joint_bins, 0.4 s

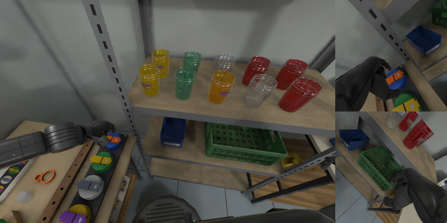R joints -35 27 81 127 77 -99 -26, 137 -522 984, 0 -1 -100, 100 0 0, 24, tips 15 19 124, 15 74 126, 6 43 74, -10 40 66, -21 39 60. L joints 66 66 -89 130 35 -58 62, 385 210 903, 0 -1 -100, -96 27 0, 41, tips 15 -10 124, 16 -89 125, 7 -43 75, -10 -40 66, -22 -39 59. Torso joints 341. Base. Camera 72 -8 1429, 64 -7 -76, -11 -99 0

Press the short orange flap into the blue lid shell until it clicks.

128 128 128 128 128 128 128 65 128 128 128 128 128 128 128 128 128 128 128 128 128 128 128 162 104 138 150 159 80 146 106 128 128 128 128 131 128 128 128 128 128 128 128 128 128 128 128 128 128 128
